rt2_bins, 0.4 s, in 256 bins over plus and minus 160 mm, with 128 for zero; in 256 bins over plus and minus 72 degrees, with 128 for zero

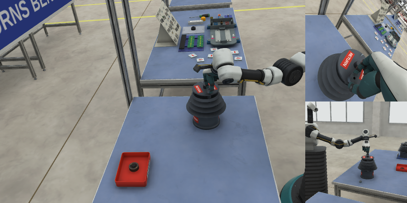R 607 -343 226, 0 0 -100, -13 -99 0, 11, tips 16 28 124, 16 65 126, 7 45 63, -10 43 56, -22 42 51. Base. Camera 1152 620 923, -22 -80 -56, -93 34 -12

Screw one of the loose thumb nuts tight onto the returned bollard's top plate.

0 128 127 128 128 128 119 255 128 128 128 128 128 128 128 128 128 128 128 128 128 128 128 128 128 128
